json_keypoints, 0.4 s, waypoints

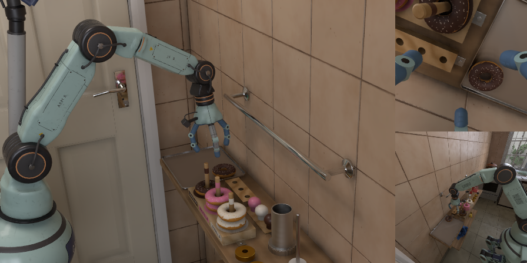R 513 115 145, 9 -11 -99, -1 99 -11, 94, tips 0 -55 147, 48 28 147, -47 27 147. Base. Camera 233 -1442 903, 14 90 -40, 98 -18 -7
{"arm": {"points": [502.3, 127.9, 264.2, 513.9, 58.4, 151.6, 512.8, 171.8, 139.2], "thumb": [0.0, -55.3, 147.0], "index": [47.7, 27.7, 146.9], "middle": [-47.3, 27.3, 147.0]}, "base": [0.0, 0.0, 0.000]}

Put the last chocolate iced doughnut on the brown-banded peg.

{"arm": {"points": [518.7, 202.9, 234.8, 538.2, 131.2, 124.5, 531.4, 244.5, 109.1], "thumb": [0.0, -55.5, 147.0], "index": [48.0, 27.9, 146.9], "middle": [-47.6, 27.4, 147.0]}, "base": [0.0, -0.2, 0.000]}
